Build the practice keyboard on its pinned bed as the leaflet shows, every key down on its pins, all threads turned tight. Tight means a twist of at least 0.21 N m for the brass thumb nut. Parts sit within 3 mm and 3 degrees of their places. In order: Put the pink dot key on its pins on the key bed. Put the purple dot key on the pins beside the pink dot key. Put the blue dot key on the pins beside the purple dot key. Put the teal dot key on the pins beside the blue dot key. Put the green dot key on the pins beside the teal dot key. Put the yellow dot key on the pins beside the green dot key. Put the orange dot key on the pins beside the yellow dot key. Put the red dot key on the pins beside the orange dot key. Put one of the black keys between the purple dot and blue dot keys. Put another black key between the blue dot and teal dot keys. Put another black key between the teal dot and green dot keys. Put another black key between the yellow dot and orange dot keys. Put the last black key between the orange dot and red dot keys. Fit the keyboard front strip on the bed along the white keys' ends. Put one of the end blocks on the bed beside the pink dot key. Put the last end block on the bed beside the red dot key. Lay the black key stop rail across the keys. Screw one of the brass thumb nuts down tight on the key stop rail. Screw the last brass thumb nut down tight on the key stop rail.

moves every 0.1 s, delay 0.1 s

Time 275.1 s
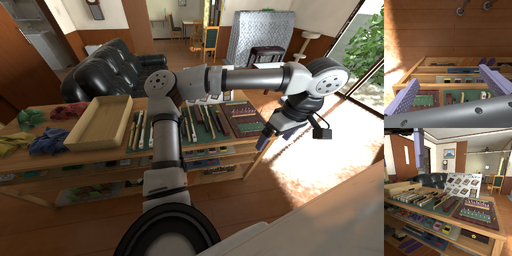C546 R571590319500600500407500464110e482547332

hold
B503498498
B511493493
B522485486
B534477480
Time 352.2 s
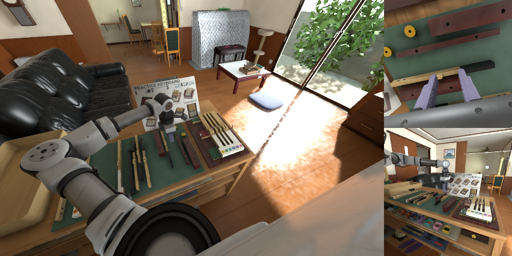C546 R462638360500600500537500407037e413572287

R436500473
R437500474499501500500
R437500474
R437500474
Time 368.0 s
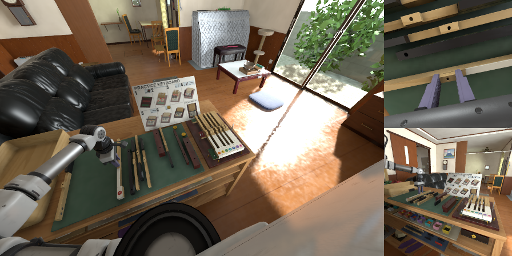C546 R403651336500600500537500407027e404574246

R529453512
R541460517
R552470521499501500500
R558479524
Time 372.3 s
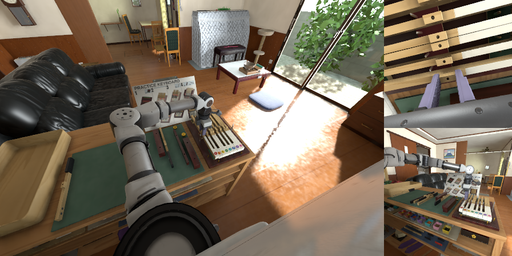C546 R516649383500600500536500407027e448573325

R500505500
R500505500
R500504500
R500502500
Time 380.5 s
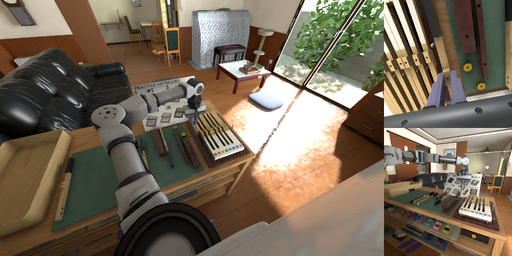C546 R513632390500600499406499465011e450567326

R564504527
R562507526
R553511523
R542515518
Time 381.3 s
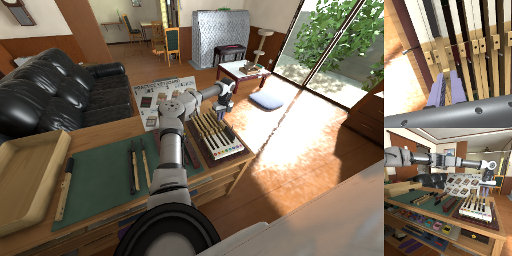C546 R545641403500600500406500465011e483574337

hold
hold
hold
R500500501
R500501501500498500500
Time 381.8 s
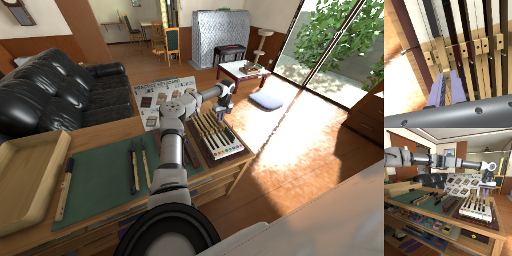C546 R545642403500600500406500465011e483575337

R500503500
R500505500
R500505500
R500505500
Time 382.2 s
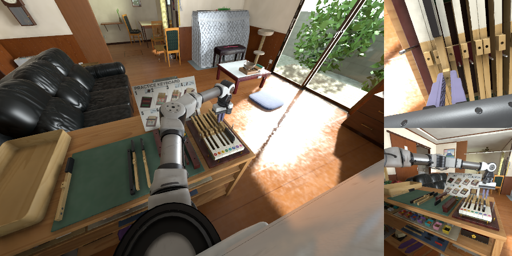C546 R545643403500600500407500464011e483575337

R499505500
R499506500
R500506500
R500506500
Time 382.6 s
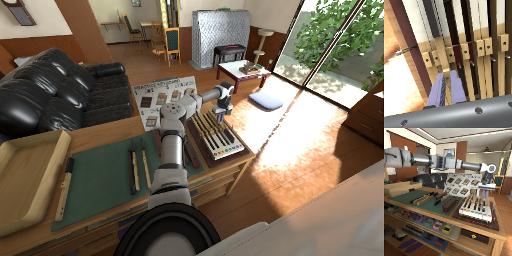C546 R545645403500600500407500464011e483576337

R500506500500500500500
R500507500
R500505500
R500504500
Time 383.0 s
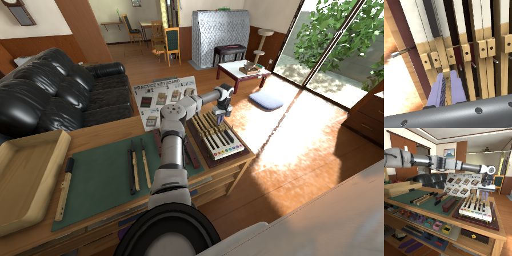C546 R545648403500600500407500464011e484578337

R500505501
R500505501
R500505500
R500505500
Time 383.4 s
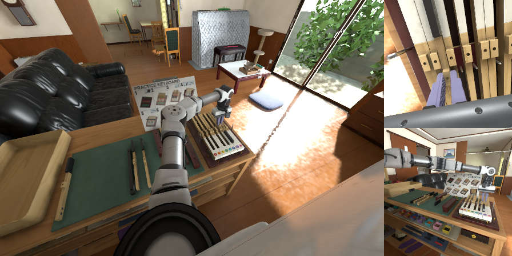C546 R545650403500600500407500464011e484579337

R500505500
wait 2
R500501500500500500510
R500501500500500500505
hold
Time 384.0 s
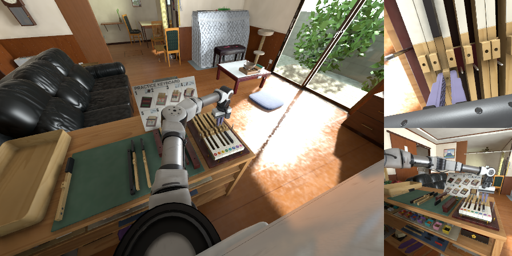C546 R545651403500600500407500464011e484579337

hold
R500501500
hold
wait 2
R500491500
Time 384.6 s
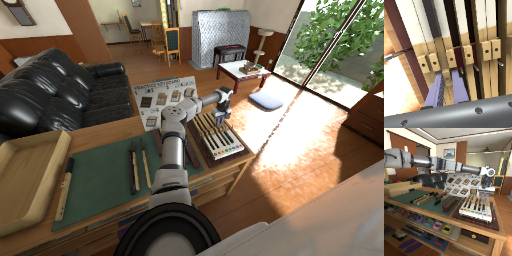C546 R545651403500600500407500464016e484579337

R498481499500500500506
R491477495
R481481489
R465488481
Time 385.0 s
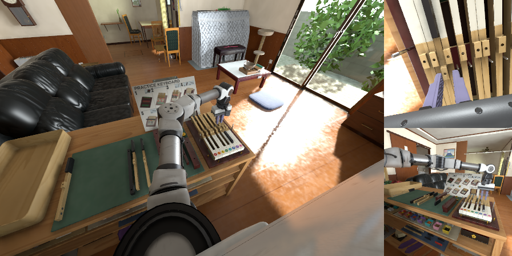C546 R542644401500600500407500464022e478575337

R452493474
R443497468
R440499466
R439500465
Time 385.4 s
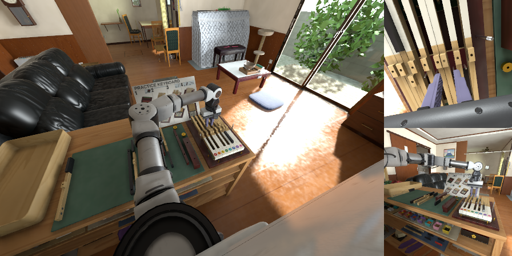C546 R521642390500600501407500464022e454571328

R439500465e442499464
R439500465499500501500
R439501466
R439501466
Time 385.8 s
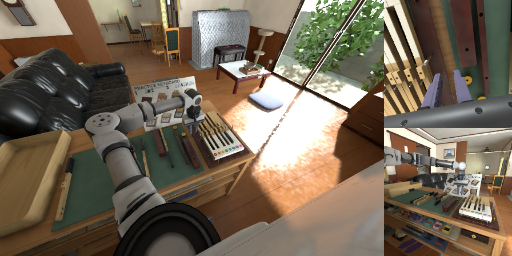C546 R493642374500600501407500464022e432570313

R439501465
R439500465
R439500466
R439500466499501500500
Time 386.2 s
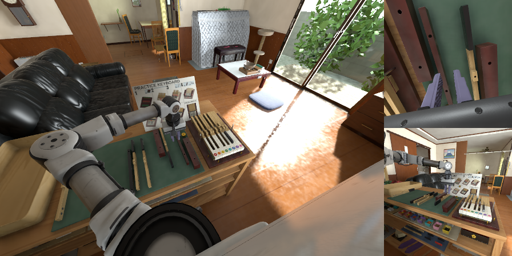C546 R472642362500600500407500464022e415569291

R440501466
R441502467
R445504468
R452505473
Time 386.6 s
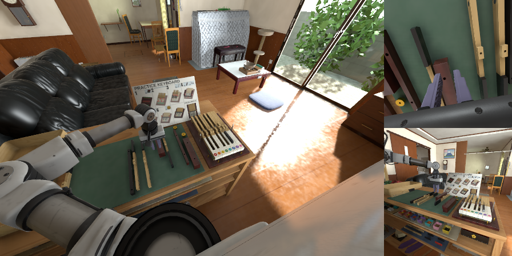C546 R445643347500600500407500465022e407568269

R462507478
R475509486
R486510492
R494507497
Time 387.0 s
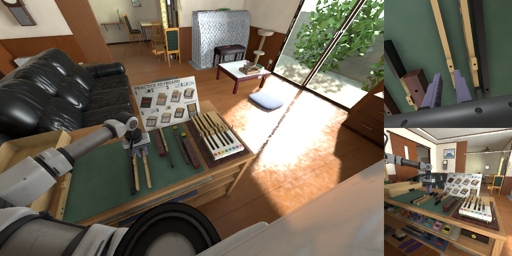C546 R436646342500600500406500465022e405569259

hold
R500500500
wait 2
R500508500500499500500
R500516501500498500500
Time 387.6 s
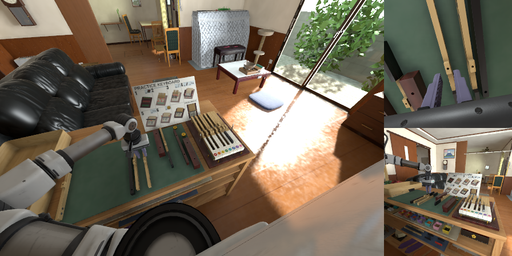C546 R436646342500600500407500464022e404570258

R500521501
R501521501
R500518500
R500513500
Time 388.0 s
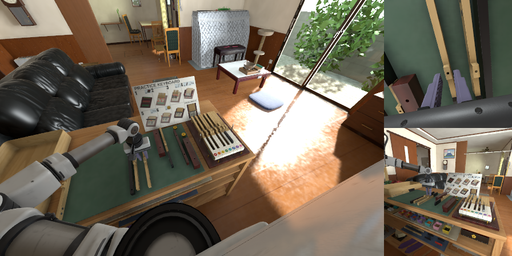C546 R436655342500600499407500463022e404574260

R499507500
R500503500
hold
hold
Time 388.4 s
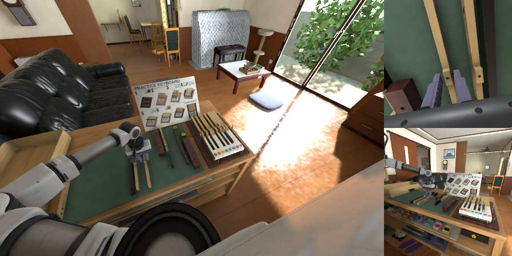C546 R436657342500600500407500463022e404575260

R500500500500500500478
hold
hold
hold
hold
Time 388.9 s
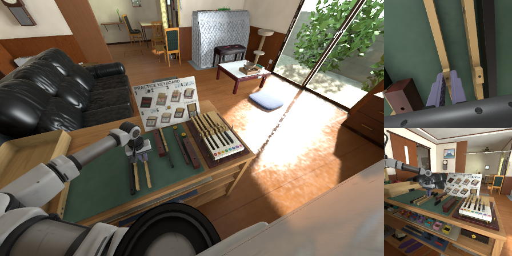C546 R436657342500600500407500463011e404575260

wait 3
R501489500500498500500
R502476501500494500500
R508461504500485500500
R516454508500477500500
R527456515500471500500
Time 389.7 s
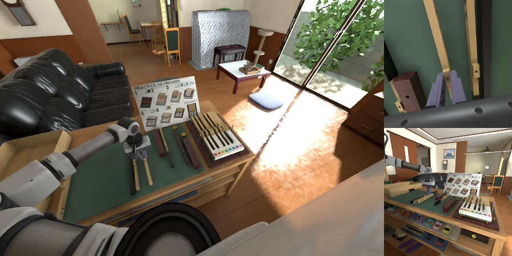C546 R438646343500600500413500450011e405568261

R535464520500468500500
R541474523500466500500
R542482524500465500500
R542489524500465500500
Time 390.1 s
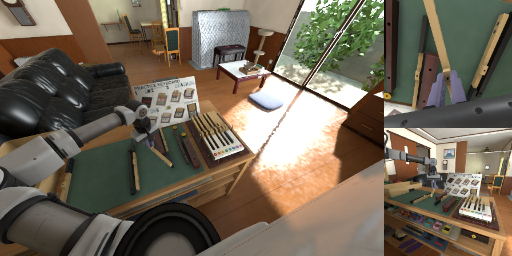C546 R454632352500600500449500414011e409560275

R541493523500466500500
R540496522501466500500
R539498522501465500500
R538499522501465500500
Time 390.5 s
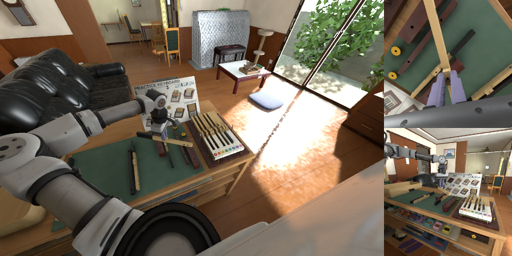C546 R469630360499600500489500401011e417557290

R538500522500466499500
R538500522500466499500
R538500522501465500500
R538500522501465500500e526501531
